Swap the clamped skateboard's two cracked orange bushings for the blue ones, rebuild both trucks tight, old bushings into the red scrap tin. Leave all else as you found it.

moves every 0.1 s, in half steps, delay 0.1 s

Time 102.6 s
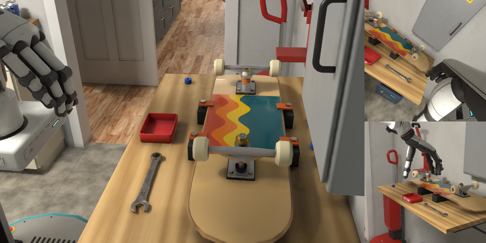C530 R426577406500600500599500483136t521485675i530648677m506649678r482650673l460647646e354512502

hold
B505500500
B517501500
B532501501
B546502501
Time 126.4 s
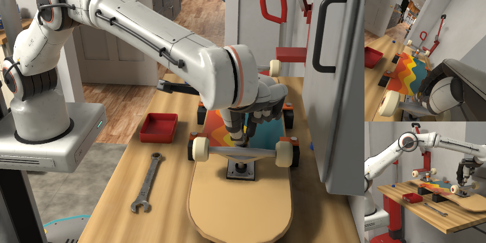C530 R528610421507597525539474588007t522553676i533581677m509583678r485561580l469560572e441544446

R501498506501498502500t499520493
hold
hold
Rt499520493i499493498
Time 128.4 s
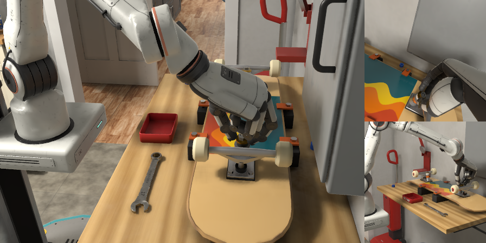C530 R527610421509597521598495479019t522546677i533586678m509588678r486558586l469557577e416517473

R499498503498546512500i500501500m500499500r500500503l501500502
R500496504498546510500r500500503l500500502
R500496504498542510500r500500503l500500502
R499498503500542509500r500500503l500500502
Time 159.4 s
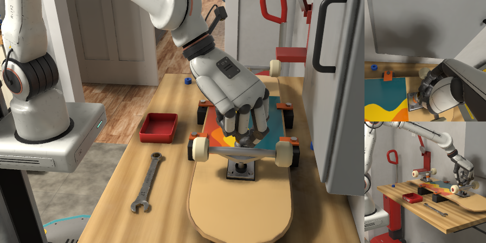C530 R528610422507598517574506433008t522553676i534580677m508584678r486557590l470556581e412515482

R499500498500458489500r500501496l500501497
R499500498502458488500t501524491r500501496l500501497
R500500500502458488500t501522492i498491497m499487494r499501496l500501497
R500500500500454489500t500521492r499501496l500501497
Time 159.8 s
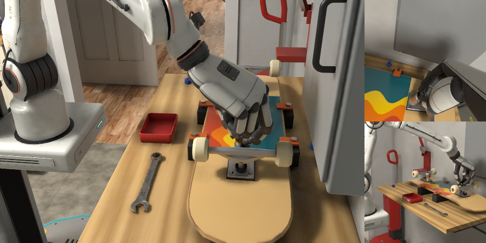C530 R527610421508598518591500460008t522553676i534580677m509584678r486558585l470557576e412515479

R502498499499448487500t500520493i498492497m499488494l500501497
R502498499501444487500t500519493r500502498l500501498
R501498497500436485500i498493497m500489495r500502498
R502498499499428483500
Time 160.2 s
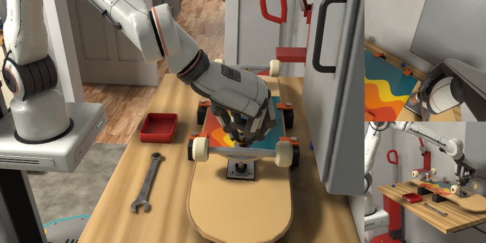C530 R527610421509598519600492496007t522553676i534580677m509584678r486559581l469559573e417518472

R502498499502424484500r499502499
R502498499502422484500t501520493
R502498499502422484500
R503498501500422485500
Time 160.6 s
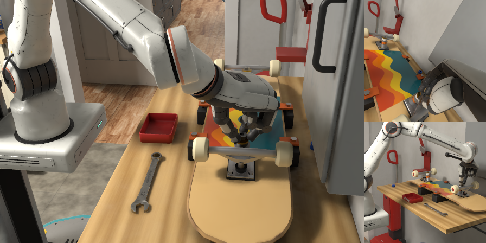C530 R527610421509597522585481549008t522553676i533580677m509583678r485561580l469559572e427527458

R503496501501426487500
R503496503501430487500
R502498504501452493500
R502496504502482499500
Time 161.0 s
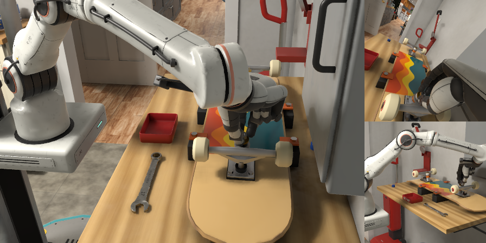C530 R528610421508597524543475587008t522553676i533581677m509583678r485561580l469559572e441543446

hold
hold
R500496504501504502500t499512496i499495498m499493497
R500496504502508504500t500502500i500499500m500499500
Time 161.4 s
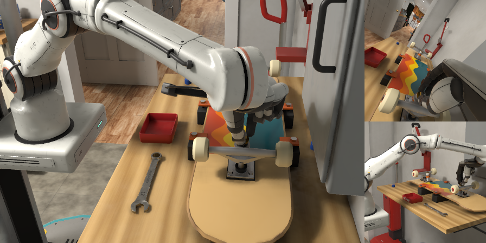C530 R528610421506596526536474589008t523553676i534581677m509583678r485561580l469559572e443547445

R500494504502512504500t500499500i500501500m500501500
R500494504500520504500t500499500i500502500m500502500
R497496503500542509500t500499499i500502500m500503500
R495496504501562513500t500499499i500503500m500504500
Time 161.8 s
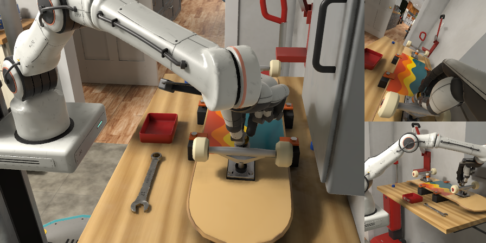C530 R528610421506596526545474586012t522550677i534582677m509584678r485561580l469559572e441544446

R494496502502574514500t501499499i500503500
R497496503502578514500t501499500i500502500
R497496503502582514500i500499500
R495496504500580515500t501500500i500499500r501500500l499500500
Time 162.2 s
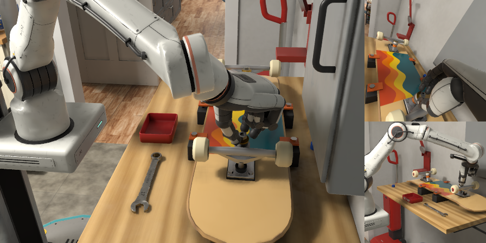C530 R528610421507597524584481551018t522548676i534586677m509588678r485561580l469559572e429529456

R496496506500576515500
R498496505499570513500t500499500r501499502l500499502
R497498503498564512500t499499500i500501500r500500505l501497507
R497498503498556512500i500502501r499498505l501499505
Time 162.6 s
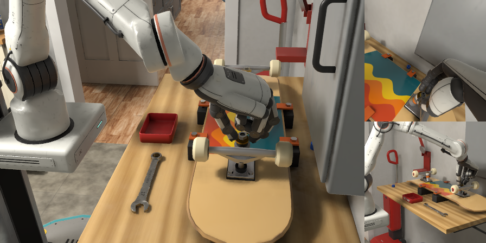C530 R528610421509597522600492498017t523547676i534585677m509588678r486561580l468559573e418519470

R497498503498550512500r500495506l502497505
R499496503498546510500t499499500r500497506l502498504
R500496504498544510500m500499500r500498505l501498504
R499498503498542510500
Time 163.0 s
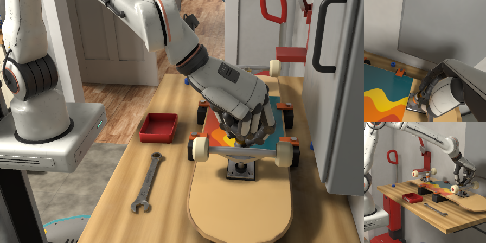C530 R527610421509598520592500460019t522546676i534587678m509588678r486556588l470555580e413515478

R499498503498542510500r500500503l500500502
R499498503500542509500
R501496502500542511500r500501502l501501502
R501498502500542511500
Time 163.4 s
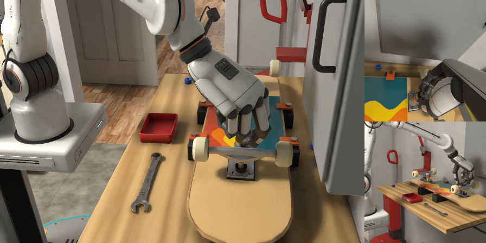C530 R527610422509598518574505433020t521546676i534587678m509587678r486556592l470555583e411515482

R500498500498542512500
R500498500499528507500
Rm500501500
hold
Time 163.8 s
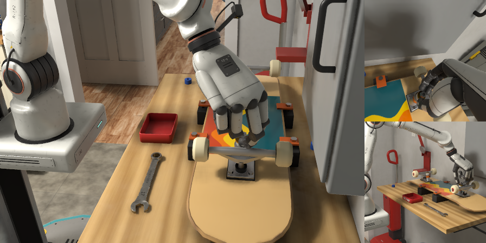C530 R528610422507598516552510415019t521546676i534587678m509586678r486557593l470555585e413515483

Rm500502501
Rt500501501i500497500m500499501
R497498499498496501500t500503501i500494500m500496501
R497500499499492498500t500504500i500494500m500495500
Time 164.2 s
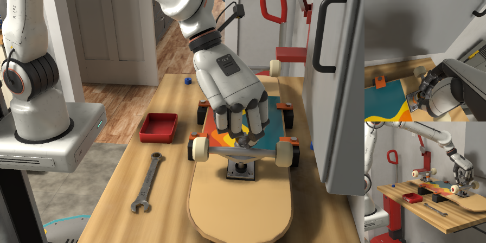C530 R528610422506599515553510416016t521547677i534584678m509584678r486557593l470555585e414515483

R498500501501488497500t500506500m500495500
R496498502500484496500t500507498i499497499m500497498l500500499
R496498502499474494500t501515495i498493497m500493496r500501496l500500497
R496500500499464492500t502519493i498491496m499490494r500500496l501500496
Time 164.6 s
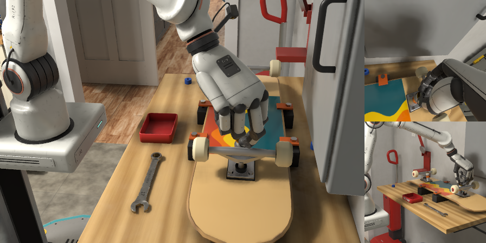C530 R528610422507598516565508424009t522551676i534581678m509584679r486557592l470556583e412515483

R497500499499460492500t501516495m499489495r500500496l501501496
R497498499500458489500t501518494i498491497m499488495r500500496l501501496
R497498499500458489500t501520493i498490496m500487494r500500496l501501496
R497500499500458489500r499501496l500501497
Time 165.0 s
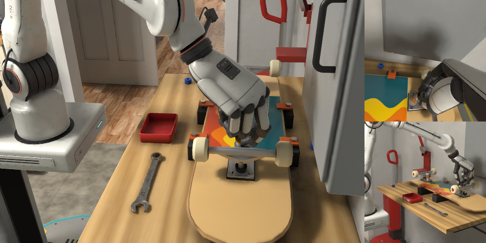C530 R528610422508598517585502447008t522552676i534580678m508583678r486557586l470557578e411515481

R497500499500460489500t501519493m500488494r499501496l500501497
R498500501500458489500i498492497r500501496l500501497
R500498500500452489500
R500498500501446487500r500501497l500501498
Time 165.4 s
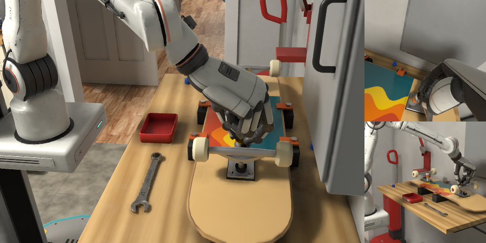C530 R527610421509598518596496473008t522552676i534579677m509583678r486558582l470558575e413516478

R499498498501442487500
R499498498501434487500i498491497r499502498l500501498
R501498497500428485500
R502498499501424482500
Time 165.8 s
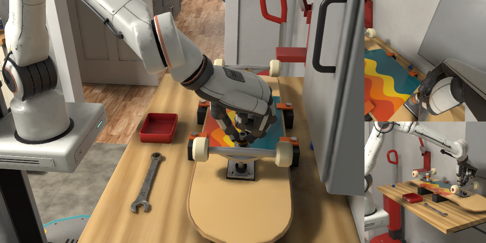C530 R528610421509597520596486526008t522552676i534579677m509583678r486560580l469559572e422522465

R500498500502422484500
R502498499500422485500
R502498499500422485500
R500496500501428487500
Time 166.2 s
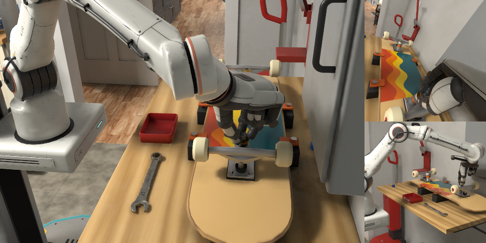C530 R528610421509597523563476574008t523552676i534579678m509582678r486560579l469559572e435536451

R501496502500436491500t499519493i498492497m499490495r500501500
R501496502500460496500
hold
hold
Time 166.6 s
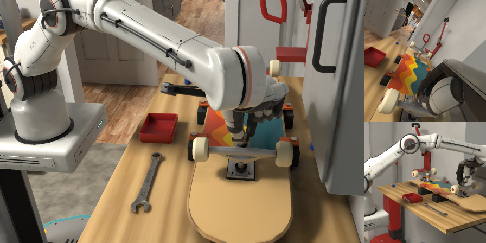C530 R528610421507596525536474590007t522552676i534580678m508582677r486561579l469559572e443546445

hold
hold
R499496503499504503500t500510497i499495498m500495498
R499494503499508503500t500500501i500499500m500499500
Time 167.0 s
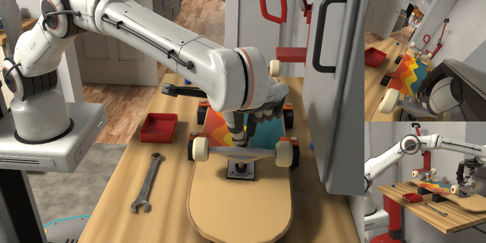C530 R528610421506596526536474589007t522552676i534580678m508582677r486561580l469559572e443547445

R499494503500512504500t500499500i500501500m500501500
R499494503501520506500t500499500i500502500m500502500
R496498502502542510500t500499499i500503500m500504500
R494496502501564513500t500499499i500503500m500504500
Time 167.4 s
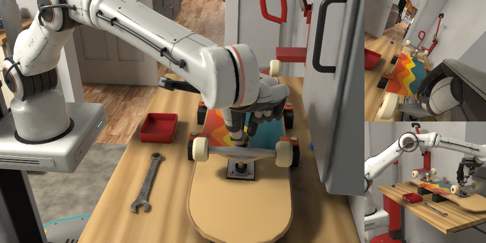C530 R528610421506596526553475581013t522549676i534582678m508584678r486561580l469559572e439541448

R494496502500574515500t500499499m500502500
R495496504500578515500
R495498504500578515500
R495498504500580515500
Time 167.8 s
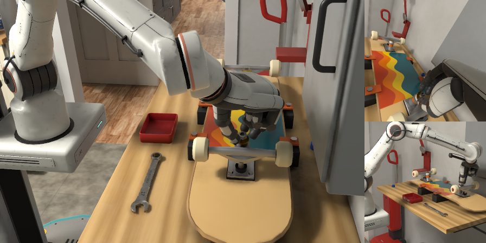C530 R528610421507597524591484538016t522547676i534584678m508586678r486561580l469559572e426526460

R497496503499574513500
R498496505499572513500t500500501i500502500m500501500r500500504l501498505
R497496503498566512500t500499501i499503500r500499506l500498504
R497498503498558512500m501501500r501495507l500498508
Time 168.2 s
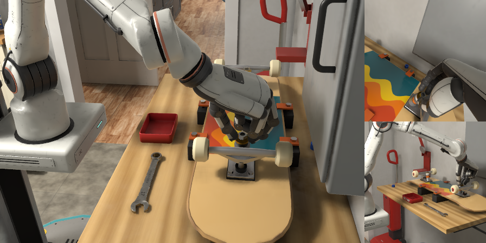C530 R528610421509597521599494487018t522547676i534586678m508587678r486560583l469557576e416518473

R497498503498552512500r500498507l500499505
R497498503498548512500r499501505l501500502
R499498503498544510500r499501505l501500502
R499498503498542510500l501500502
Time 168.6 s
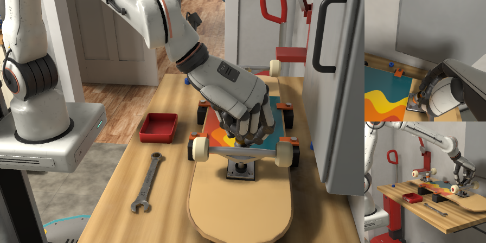C530 R527610421509598519588501453019t522546676i533587678m509587678r486559591l469557580e412515480

R499498503498542510500l500500502
R499498503500542509500t500499500r500499501l500500502
R501498502500542511500r500499501
R501498502498542512500
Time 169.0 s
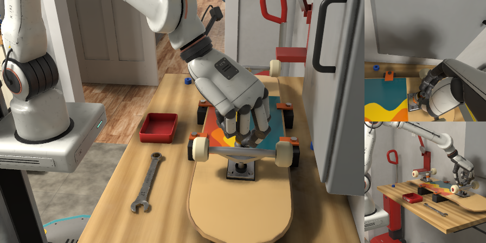C530 R528610422509598518571506430020t522546676i533587678m509587678r486557593l469556583e411515482

R500498500498536510500l501499501
R500498500498520505500
hold
hold
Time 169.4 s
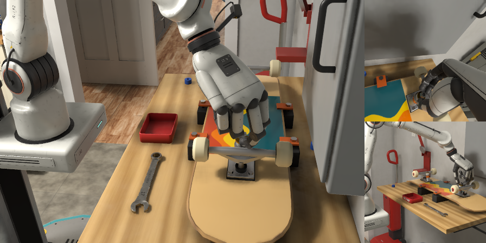C530 R528610422507598516555509417020t522546676i533587678m509587677r486557594l470555584e413515483

Rm500501501
hold
Rt500504500i500496500m500497500
R497498499500496500500m500495500
R497498499499490498500t500504500i500495500
R497498499500486496500t500504500i500496500m499500500
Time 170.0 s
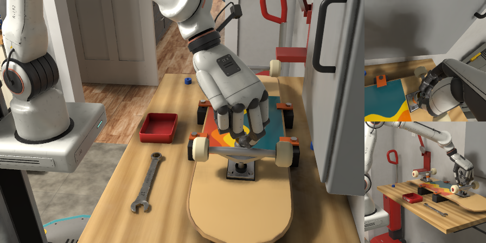C530 R528610422506599516557509418013t522549677i533584678m509583678r486557594l470555584e413515483

R496500502500480496500t500503499i500499499m500498499
R496500502499470494500t501515495i499494497m499492496r500501497l501500498
R498500501499462492500t502526490i498489495m499486494r500500496l501501496
R497498499500458489500t502530488i497486495m499484492r500500496
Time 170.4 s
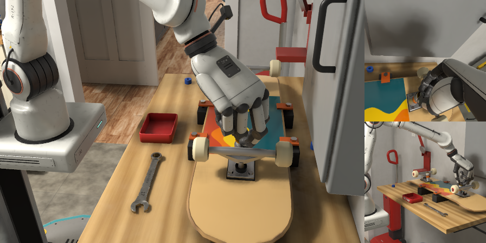C530 R528610422507598516572507430009t523552676i534581677m508584678r486557592l470556583e411515482

R497498499500458489500t502530488m500483492r500500496l501501496
R499498498500458489500r500500496l501501497
R500498500500458489500t502529488r500501496l500501497
R499500498502458488500t502527489i498488496r500501496l500501497
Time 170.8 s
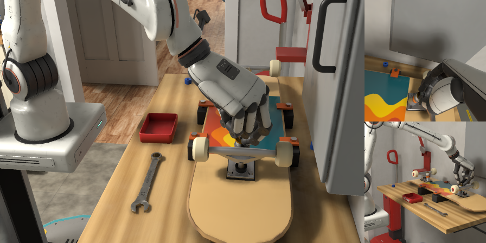C530 R527610421508598517590500456007t523553676i533580677m509583678r486557587l470557578e412515479

R500498500502454488500t502526490i498489496m499484493r500501496l500501497
R500498500502448488500t501525490m499485493r500501496l500501497
R500498500501442487500t501523491i497490496m499486493r500501496l500501497
R500498500500434485500t501522492i498491497r499501497
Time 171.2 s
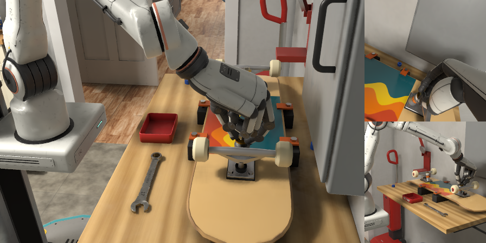C530 R527610421509598518599494486007t523553676i534580677m509583678r486558583l469558575e415517474

R502498499500426485500t501521492i498492497m500487494r499502498
R502498499500422485500m500488494
R502498499502424484500t501521492r500502499
R500498500503422486500
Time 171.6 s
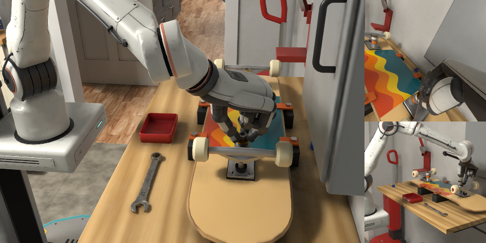C530 R528610421509597521591483538008t523552676i534580677m509582678r486560580l469559572e424524462

R501496502501424487500
R503498501499424487500
R501498502500430489500
R501496502502456495500
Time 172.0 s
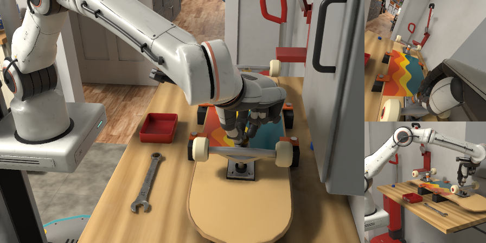C530 R528610421508597524554476581008t523552676i534580677m509582678r486561579l469559572e438539449

hold
hold
Rt499522491i498491496m499488494
Rt499518493i498492497m499490495
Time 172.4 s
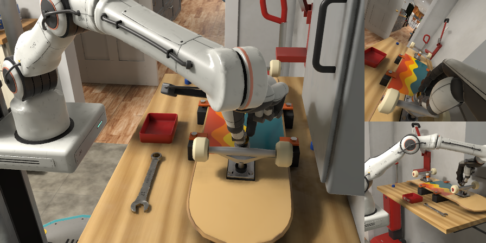C530 R528610421507596526536473589008t523552676i534580677m509582678r486561579l469559572e443547445

R499496503499502503500t500507498i499497499m500496498
R499496503499506503500t500499500i500501500m501501500
R497494503500512504500t500499500i500501500m501502500
R497494503501520506500t500499500i500502500m500503500
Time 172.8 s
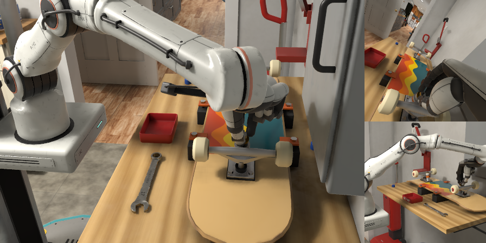C530 R528610421507596526539474588010t523550676i534582677m509583678r486561579l469559572e442545445

R497496503502540510500t500499500i500502500m500503500
R497498503501562513500t501498500i500503500
R494496502500576515500
R495496504501582517500i500501500m500501500
